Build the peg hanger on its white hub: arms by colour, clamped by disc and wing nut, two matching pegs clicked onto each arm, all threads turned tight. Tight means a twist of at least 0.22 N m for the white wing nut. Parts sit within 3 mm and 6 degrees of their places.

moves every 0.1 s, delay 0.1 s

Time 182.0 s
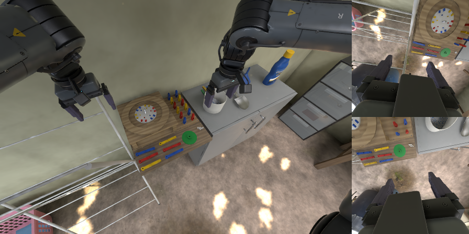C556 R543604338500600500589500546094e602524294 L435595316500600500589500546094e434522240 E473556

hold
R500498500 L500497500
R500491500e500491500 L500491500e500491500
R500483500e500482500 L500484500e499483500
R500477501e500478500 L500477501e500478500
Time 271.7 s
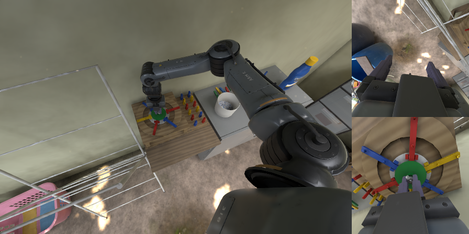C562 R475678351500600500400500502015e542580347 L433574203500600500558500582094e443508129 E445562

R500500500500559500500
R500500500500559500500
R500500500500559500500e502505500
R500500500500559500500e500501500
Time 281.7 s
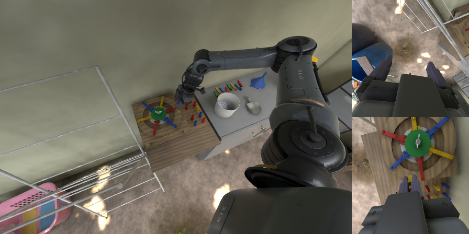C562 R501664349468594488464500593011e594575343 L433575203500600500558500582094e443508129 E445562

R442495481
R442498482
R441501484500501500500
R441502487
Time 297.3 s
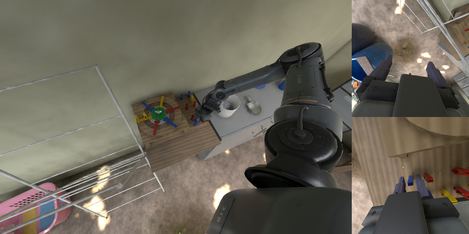C562 R532700343468594487463500593030e603577338 L433574203500600500558500582094e443508129 E445562

hold
hold
hold
R500499500
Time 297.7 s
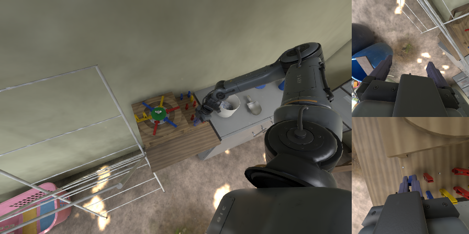C562 R532700343468594487463500593011e602577338 L433574203500600500558500582094e443508129 E445562

R500494500
R500486500
R500476500500501500500
R498466501500504500500
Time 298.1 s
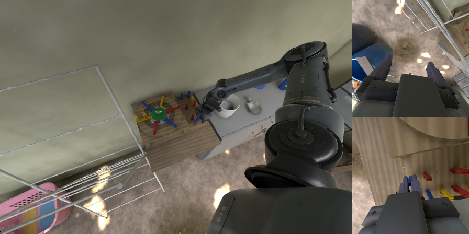C562 R533695343468594487463500593011e604576338 L433574203500600500558500582094e443508129 E445562

R492455503500508500500
R484448506500512500500
R471452510500516500500
R459460514500518500500
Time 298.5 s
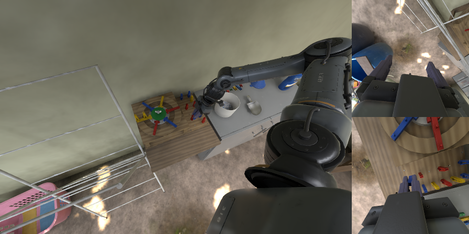C562 R527675345467594493477499597011e611570333 L433574203500600500558500582094e443508129 E445562

R450470516499520500500
R445478518499521500500
R442486519500522500500e452508524 Le499500500
R442491519500522500500
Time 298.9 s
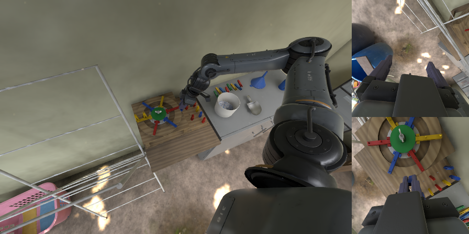C562 R505663352466594502508501600011e601573340 L433574203500600500558500582094e443508129 E445562

R441493521501522500500
R442498519500522500500
R441500519500520500500
R443502519500519500500e437504505
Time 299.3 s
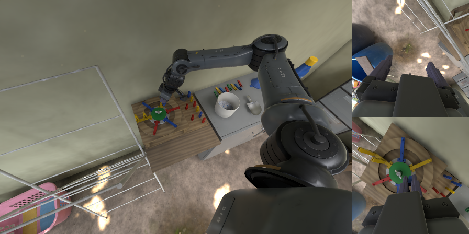C562 R479661361469594513540500592011e576576348 L433574203500600500558500582094e443508129 E445562

R445504518501516500500
R449506517501513500500
R458508513500508500500
R469508510500504501500
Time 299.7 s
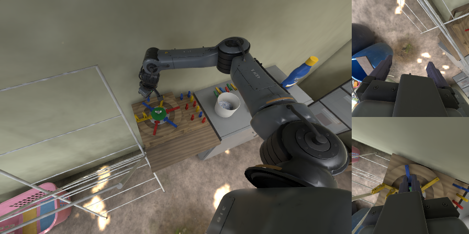C562 R456663369473594520559500581011e549578348 L433574203500600500558500582094e443508129 E445562

R482508506
R492508503501500500500
hold
hold
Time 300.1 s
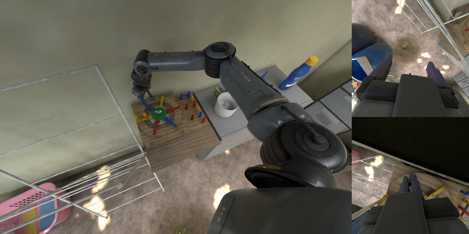C562 R449666371473594521561500579011e538581346 L433574203500600500558500582094e443508129 E445562

hold
hold
R500506500
R500511500
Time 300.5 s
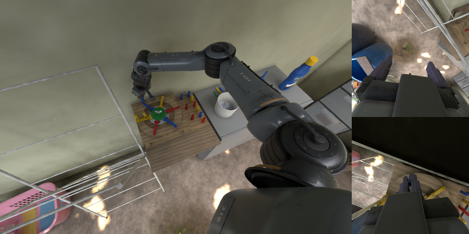C562 R449666371473594521561500579011e538581346 L433574203500600500558500582094e443508129 E445562

R500512499
R499511499
R500513500
R501515500
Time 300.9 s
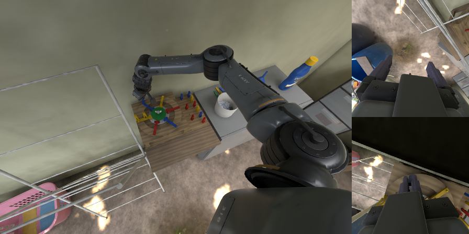C562 R449671371473594521561500579011e537583345 L433574203500600500558500582094e443508129 E445562

R501515500
hold
hold
R501503499
